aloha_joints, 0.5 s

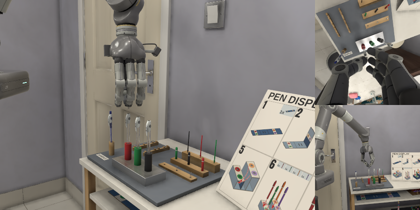R joints -11 24 -26 109 -9 53 42, 569 -133 982, 5 -13 -99, 29 -95 14, 1, tips 0 -13 175, 30 7 177, 0 11 178, -30 7 177. Torso joints 751. Base. Camera 648 -931 1118, 1 98 -19, 100 0 3
[-0.183, 0.417, -0.453, 1.896, -0.157, 0.925, 0.741, 0.00, 0.000, -0.013, 0.175, 0.030, 0.007, 0.177, 0.000, 0.011, 0.178, -0.030, 0.007, 0.177, 0.751, 0.000, 0.000, 0.000]

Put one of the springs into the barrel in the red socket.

[-0.161, 0.440, -0.435, 1.902, -0.116, 0.897, 0.724, 0.00, 0.000, -0.010, 0.174, 0.030, 0.008, 0.177, 0.000, 0.004, 0.175, -0.030, 0.008, 0.177, 0.751, 0.000, 0.000, 0.000]
